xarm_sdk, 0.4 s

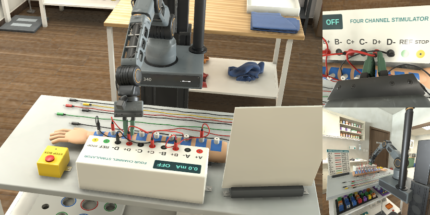R 691 -44 159, 51 6 -86, 10 -99 -1, 10. Base. Camera 1871 183 1035, -83 -8 -54, -10 99 0
arm.set_servo_cartesian([691.0, -44.4, 159.4, -179.6, -30.8, 5.7])
arm.set_gripper_position(91)
base.move(0.0, 0.0, 0.0)

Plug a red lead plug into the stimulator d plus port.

arm.set_servo_cartesian([691.2, -44.5, 148.6, -179.6, -30.8, 5.7])
arm.set_gripper_position(0)
base.move(0.1, 0.0, 0.0)
